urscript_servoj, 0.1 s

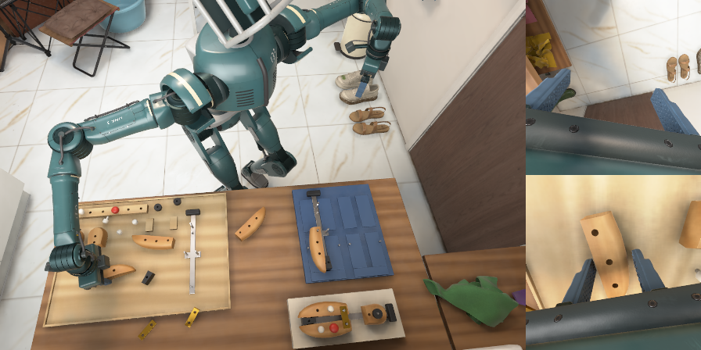R joints 88 113 -103 81 -87 76 82, 176 -698 794, 0 0 -100, -90 43 0, 50. L joints 106 80 -83 127 -73 106 -107, 317 322 981, -1 0 -100, -39 92 0, 110. Torso joints 301. Base. Camera 618 -482 1756, -32 34 -89, 70 71 2
servoj([1.5305, 1.9785, -1.7931, 1.4079, -1.5163, 1.3195, 1.4348]) # right
rq_move(138) # right
servoj([1.8469, 1.3904, -1.4411, 2.2243, -1.2716, 1.8574, -1.8602]) # left
rq_move(0) # left
set_torso([0.301])
set_base([0.000, 0.000, 0.0000])

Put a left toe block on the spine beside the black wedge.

rq_move(231) # right
